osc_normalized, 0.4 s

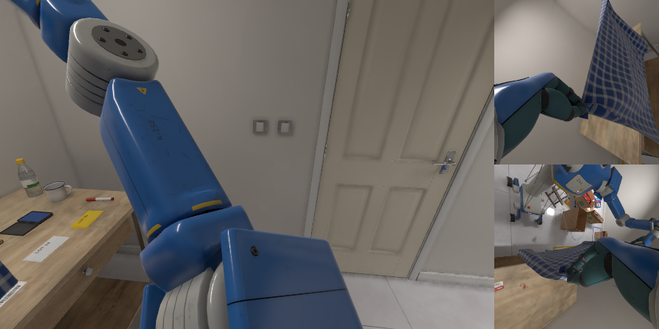R 558 -367 1537, 58 0 -82, -47 82 -33, 0, tips 13 36 126, 22 48 125, 4 51 126. L 540 208 1532, 34 0 -94, -66 71 -24, 0, tips 16 -42 124, 21 -50 125, 4 -52 125. Base. Head -86 25. Camera 59 -92 1546, 6 -90 -42, -100 -7 0

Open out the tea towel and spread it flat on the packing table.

[0.004, -0.007, -0.004, 0.000, 0.000, 0.000, 1.00, 0.000, 0.000, 0.000, 0.000, 0.000, 0.000, 0.000, 0.000, 0.000, 0.004, -0.008, -0.001, 0.000, 0.000, 0.000, 1.00, 0.000, 0.000, 0.000, 0.000, 0.000, 0.000, 0.000, 0.000, 0.000, -0.002, -0.001, 0.000, 0.000, 0.000]
